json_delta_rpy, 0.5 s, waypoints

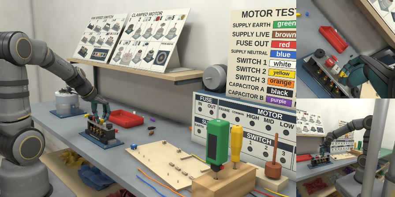R 417 180 89, 1 0 -100, 100 2 1, 12, tips 12 28 105, 19 52 105, 6 53 105. Base. Camera -135 -810 442, 61 76 -23, 78 -63 0

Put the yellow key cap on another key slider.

{"arm": {"position": {"x": 0.0, "y": -0.2, "z": -1.0}, "rotation": {"roll": -0.1, "pitch": 0.1, "yaw": 0.0}, "grip": 0.21, "thumb": {"thumb_x": -0.1, "thumb_y": -3.2, "thumb_z": 0.2}, "index": {"index_x": 0.4, "index_y": 2.8, "index_z": 0.0}, "middle": {"middle_x": 0.2, "middle_y": 2.8, "middle_z": 0.1}}, "base": {"forward": -0.1, "left": -0.1, "turn_left": 0.0}}
